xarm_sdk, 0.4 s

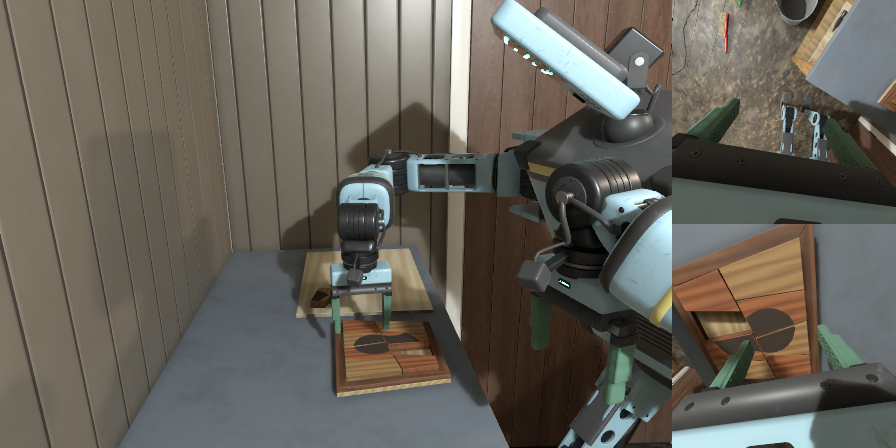R 497 -197 75, 0 0 -100, 98 -21 0, 84. L 374 217 204, 0 0 -100, 0 -100 0, 110. Base. Camera 784 650 545, -26 -92 -28, -96 29 -4
right.set_servo_cartesian([497.2, -197.5, 74.8, 179.8, 0.1, 77.8])
right.set_gripper_position(645)
left.set_servo_cartesian([374.1, 217.4, 203.6, 179.8, 0.0, 0.1])
left.set_gripper_position(850)
base.move(0.0, 0.0, 0.0)

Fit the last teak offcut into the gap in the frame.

right.set_servo_cartesian([498.8, -302.6, 88.3, 179.8, -0.1, 68.4])
right.set_gripper_position(514)
left.set_servo_cartesian([373.9, 217.1, 203.7, 179.8, 0.0, 0.1])
base.move(-0.1, -0.2, 0.0)
